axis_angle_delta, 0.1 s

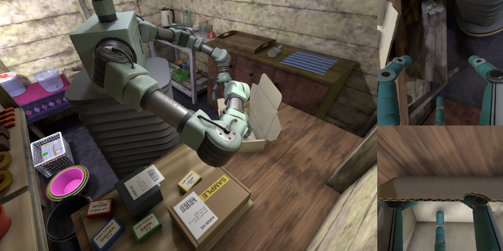R 462 -214 838, 13 -3 -99, 58 81 5, 48, tips 0 -35 145, 24 13 144, -29 17 146. L 515 142 804, -5 -56 -83, -82 49 -28, 125, tips 0 70 147, 61 -35 147, -61 -35 147. Base. Camera 203 -729 1435, 6 73 -68, 99 -15 -6

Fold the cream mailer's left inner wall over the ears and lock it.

right position: 0.0 0.1 -1.0; rotation: 0.82 -0.56 0.08 1.2; gripper: 5.3; thumb: 0.0 0.1 0.1; index: 0.5 0.4 0.2; middle: 0.0 0.0 0.0
left position: -0.1 -1.1 -0.3; gripper: 12.5; thumb: 0.0 0.0 0.0; index: 0.0 0.0 0.0; middle: 0.0 0.0 0.0
base: 0.0 0.0 0.0
